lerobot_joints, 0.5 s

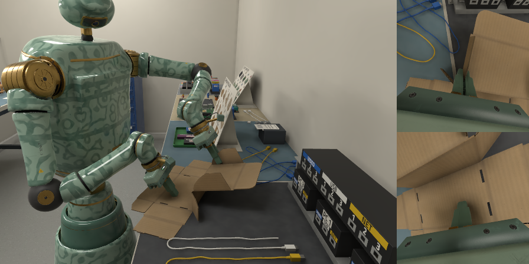R joints 17 17 -44 121 43 -105 88, 401 -51 820, 43 24 -87, -1 -96 -27, 0. L joints 91 29 -108 111 65 -85 121, 516 95 897, 56 -2 -83, -1 -100 1, 2. Torso joints 326. Base. Camera 748 -819 1340, -30 89 -34, 94 33 2
{"right_j1.pos": 17.0, "right_j2.pos": 17.0, "right_j3.pos": -44.5, "right_j4.pos": 120.6, "right_j5.pos": 42.6, "right_j6.pos": -104.9, "right_j7.pos": 87.8, "right_grip.pos": 0, "left_j1.pos": 90.9, "left_j2.pos": 29.0, "left_j3.pos": -108.4, "left_j4.pos": 111.3, "left_j5.pos": 65.3, "left_j6.pos": -85.2, "left_j7.pos": 121.0, "left_grip.pos": 2, "t1.pos": 325.7, "forward.pos": 0.0, "left.pos": 0.0, "turn_left.pos": 0.0}

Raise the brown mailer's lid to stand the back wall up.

{"right_j1.pos": 17.1, "right_j2.pos": 16.7, "right_j3.pos": -44.2, "right_j4.pos": 120.4, "right_j5.pos": 43.7, "right_j6.pos": -106.0, "right_j7.pos": 88.0, "right_grip.pos": 0, "left_j1.pos": 92.0, "left_j2.pos": 29.3, "left_j3.pos": -108.0, "left_j4.pos": 113.4, "left_j5.pos": 67.0, "left_j6.pos": -87.2, "left_j7.pos": 122.4, "left_grip.pos": 33, "t1.pos": 325.4, "forward.pos": 0.0, "left.pos": 0.0, "turn_left.pos": 0.0}
